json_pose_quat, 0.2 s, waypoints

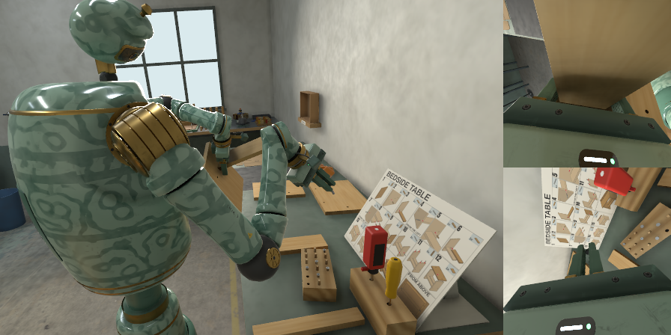R 488 -247 1129, 66 -26 -71, -75 -11 -65, 8. L 439 243 1086, 25 40 -88, -55 -69 -47, 76. Base. Camera -90 -726 1443, 53 78 -32, 81 -58 -7
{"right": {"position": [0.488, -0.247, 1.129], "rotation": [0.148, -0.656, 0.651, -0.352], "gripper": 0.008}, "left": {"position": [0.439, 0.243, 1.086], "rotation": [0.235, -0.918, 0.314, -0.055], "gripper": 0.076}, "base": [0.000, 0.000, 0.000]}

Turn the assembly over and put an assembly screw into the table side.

{"right": {"gripper": 0.000}, "left": {"position": [0.439, 0.239, 1.094], "rotation": [0.255, -0.890, 0.376, -0.032], "gripper": 0.065}, "base": [0.000, 0.000, -0.001]}
